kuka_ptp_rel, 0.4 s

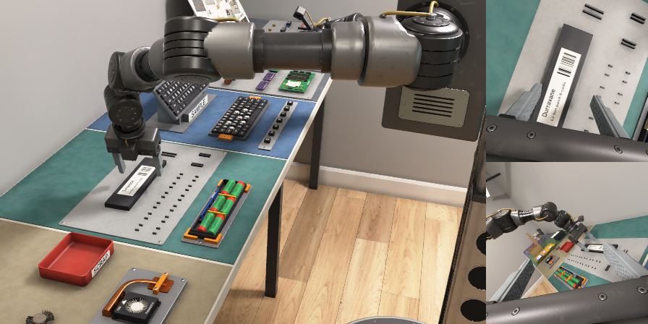R joints 12 46 -20 139 -32 -13 -95, 441 -122 256, 52 85 -7, 77 -51 -39, 110. L joints 91 20 -122 63 -42 25 -115, 660 177 50, 6 -34 -94, -98 -19 1, 78. Torso joints 747. Camera 25 1271 745, 29 -83 -48, -94 -34 2

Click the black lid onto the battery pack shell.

R: PTP_REL {A1 -0.07, A2 0.04, A3 0.05, A4 -0.06, A5 0.04, A6 0.11, A7 -0.03}
L: PTP_REL {A1 -1.78, A2 -3.99, A3 -2.69, A4 -7.81, A5 1.38, A6 5.38, A7 -5.05}
